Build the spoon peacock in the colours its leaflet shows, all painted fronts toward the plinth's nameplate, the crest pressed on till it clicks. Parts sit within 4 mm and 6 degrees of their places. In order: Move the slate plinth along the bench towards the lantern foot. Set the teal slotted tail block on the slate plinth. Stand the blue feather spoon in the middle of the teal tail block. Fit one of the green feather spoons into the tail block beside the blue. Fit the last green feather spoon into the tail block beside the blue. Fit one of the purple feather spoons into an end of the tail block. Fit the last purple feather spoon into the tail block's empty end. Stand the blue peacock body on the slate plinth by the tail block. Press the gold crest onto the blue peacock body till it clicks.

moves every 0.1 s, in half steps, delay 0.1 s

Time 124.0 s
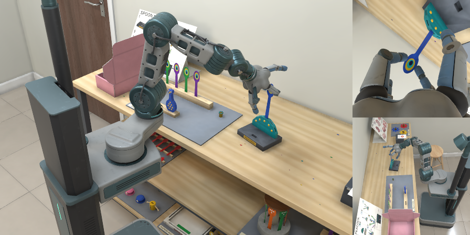C534 R587692574561566544442500581031t500475657i598500655m500525657r402500655e485623555

R499512501
R499512501
R500512500
R500512500
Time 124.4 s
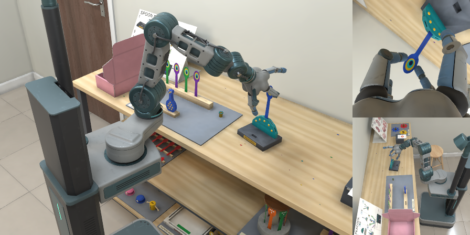C534 R587694575561566544442500581031t500475657i598500655m500525657r402500655e485623555

R500512500
R500510500
R499506499
hold
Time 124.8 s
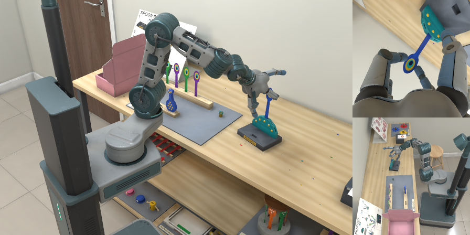C534 R587696575561566544442500581031t500475657i598500655m500525657r402500655e486623555

R500500500
hold
Rm500493498
Rt500502499m500497499
Rt500499500m500501500
Rt500497500m500503500
